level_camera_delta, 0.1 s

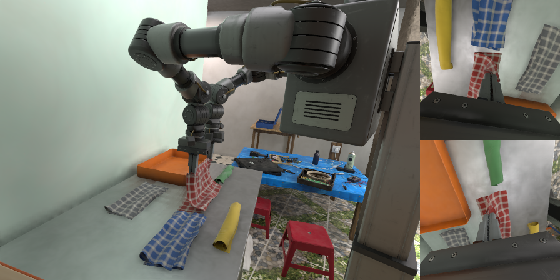R 23 297 1007, 0 100 0, 96 -1 -30, 2. L -41 297 798, 0 100 1, -95 0 30, 2. Base. Camera 452, 2 21 98, 100 -8 0

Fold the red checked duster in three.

R491510503500500500498 L490510502500500500499 B500500500
